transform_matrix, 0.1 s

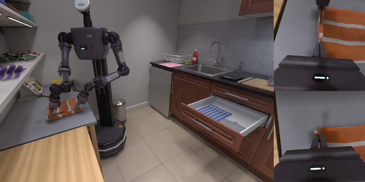R 552 -166 825, 22 -32 -92, -79 -61 3, 8. L 445 -33 825, 36 -51 -78, -79 -61 3, 3. Base. Camera 1304 555 1356, -92 -10 -39, -10 100 -2
right matrix: 0.574 -0.790 0.217 0.552 -0.721 -0.613 -0.324 -0.166 0.389 0.029 -0.921 0.825; gripper: 0.008
left matrix: 0.491 -0.791 0.365 0.445 -0.604 -0.611 -0.512 -0.033 0.628 0.031 -0.778 0.825; gripper: 0.003
base: 0.000 0.000 0.000

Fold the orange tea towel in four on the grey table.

right matrix: 0.568 -0.790 0.233 0.540 -0.722 -0.613 -0.320 -0.177 0.395 0.013 -0.919 0.843; gripper: 0.006
left matrix: 0.482 -0.791 0.376 0.433 -0.608 -0.611 -0.507 -0.042 0.631 0.016 -0.775 0.843; gripper: 0.001
